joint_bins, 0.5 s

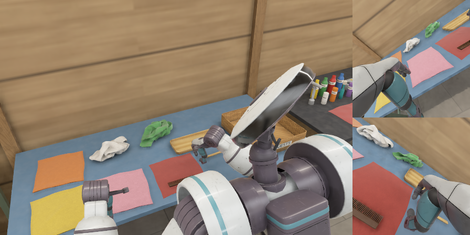R joints 49 22 -31 112 13 -90 35, 710 -104 861, 0 0 -100, 100 2 0, 18, tips 24 31 133, 25 86 135, 9 54 93. L joints 13 40 24 136 44 -92 14, 501 426 956, 0 0 -100, -100 0 0, 119, tips 21 14 152, 30 -130 154, 6 -130 154. Torso joints 479. Base. Camera -342 420 1898, 78 -30 -55, -38 -92 -4

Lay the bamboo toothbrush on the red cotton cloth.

130 145 141 112 150 148 110 39 128 128 128 128 128 128 128 128 128 128 128 128 128 128 128 128 255 128 128 128 128 128 128 128 128 128 128 128 128 128
